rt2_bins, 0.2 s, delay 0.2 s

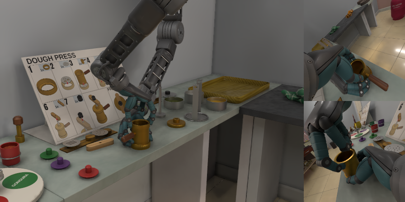R 285 168 780, -19 80 -57, 97 24 1, 57, tips 17 9 125, 23 79 125, 6 84 125, -10 43 56. L 283 167 845, -1 2 -100, 99 13 -1, 55, tips 22 -11 124, 22 -82 125, 5 -79 124, -10 -43 56. Base. Camera 530 1165 1215, -27 -92 -28, -96 28 1

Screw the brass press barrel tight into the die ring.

0 128 128 128 128 128 128 84 128 122 127 128 132 128 128 132 128 128 128 128 128 128 128 128 128 128 153 128 128 128 128 128 128 128 128 128 128 128 128 128 128 128
